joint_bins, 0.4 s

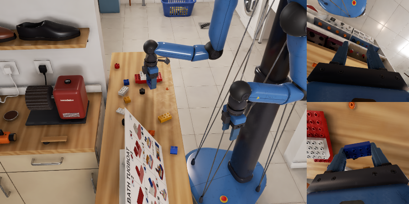R joints 17 -4 105 0 -101 -19, 399 -310 73, 0 1 -100, -4 100 1, 63. L joints 0 -31 141 0 -110 0, 235 216 157, 0 0 -100, 0 100 0, 49. Torso joints 832. Base. Camera 791 863 1034, -24 -71 -67, -94 33 0

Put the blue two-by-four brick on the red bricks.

169 162 98 128 125 121 143 129 127 128 128 128 127 134 128 128 128 128
